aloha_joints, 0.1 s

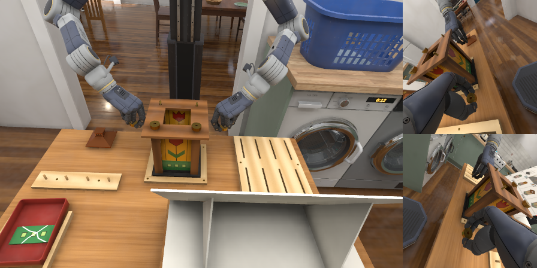R joints 81 44 -113 95 72 -55 -59, 363 -153 72, 0 0 -100, 25 97 0, 19, tips 15 28 124, 24 62 125, 6 61 125, -10 42 57, -22 41 51. L joints 84 40 -110 95 70 -60 -62, 363 158 72, 0 0 -100, -25 97 0, 19, tips 16 -32 123, 24 -65 125, 7 -66 124, -10 -43 56, -22 -42 51. Torso joints 755. Base. Camera 973 46 577, -74 4 -67, 0 100 6
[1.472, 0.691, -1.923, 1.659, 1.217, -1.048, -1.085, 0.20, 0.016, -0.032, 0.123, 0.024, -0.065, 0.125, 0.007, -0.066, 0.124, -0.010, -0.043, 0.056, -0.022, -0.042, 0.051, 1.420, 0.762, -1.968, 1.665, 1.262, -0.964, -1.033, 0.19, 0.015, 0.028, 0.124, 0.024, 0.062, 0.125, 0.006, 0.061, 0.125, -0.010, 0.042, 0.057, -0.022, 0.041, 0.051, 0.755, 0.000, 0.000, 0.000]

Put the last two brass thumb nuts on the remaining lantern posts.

[1.369, 0.786, -1.779, 1.729, 1.330, -1.198, -1.101, 0.04, 0.017, -0.049, 0.118, 0.023, -0.056, 0.123, 0.006, -0.057, 0.121, -0.010, -0.044, 0.055, -0.021, -0.041, 0.051, 1.339, 0.860, -1.835, 1.736, 1.381, -1.113, -1.064, 0.04, 0.016, 0.048, 0.118, 0.022, 0.052, 0.122, 0.005, 0.053, 0.121, -0.010, 0.042, 0.057, -0.021, 0.041, 0.051, 0.755, 0.000, 0.000, 0.000]
